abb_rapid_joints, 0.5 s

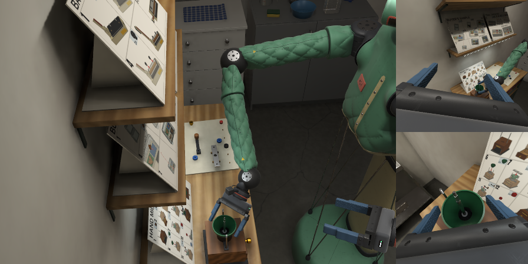R joints 85 7 -116 96 14 -41 -89, 749 307 176, 57 60 -56, 73 -69 0, 107. L joints 1 54 54 123 104 -75 144, 528 610 683, 82 -55 -16, -57 -74 -35, 110. Torso joints 895. Base. Camera 863 1073 1495, -4 -70 -72, -99 10 -5
T_ROB_R: MoveAbsJ [85.0,6.6,-116.1,96.3,14.2,-40.6,-88.8], vmax, fine, tool0;
T_ROB_R: g_MoveTo 107.5;
T_ROB_L: MoveAbsJ [1.1,53.7,54.3,122.5,104.4,-74.6,144.1], vmax, fine, tool0;
T_ROB_L: g_MoveTo 110.0;
Set_torso [895.2];
Set_base [0.0,0.0,0.0];

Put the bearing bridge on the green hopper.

T_ROB_R: MoveAbsJ [91.9,8.6,-114.5,101.3,25.0,-41.7,-88.4], vmax, fine, tool0;
T_ROB_R: g_MoveTo 67.5;
Set_base [-0.1,0.2,0.0];
